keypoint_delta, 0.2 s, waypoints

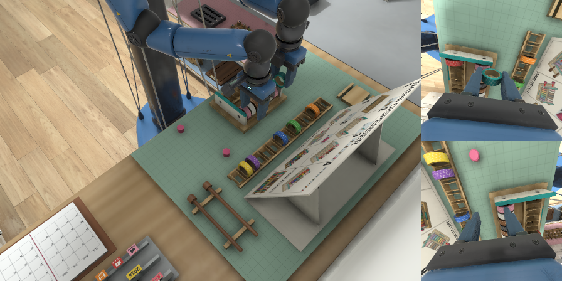R 86 731 592, 0 100 0, -67 -1 74, 52. L 175 711 689, 1 100 0, 67 -1 -74, 42. Base. Camera 832, -4 83 55, 100 5 0

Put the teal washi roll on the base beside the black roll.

R497500450499501498499501498 L451501506496501504502501497 B500500500
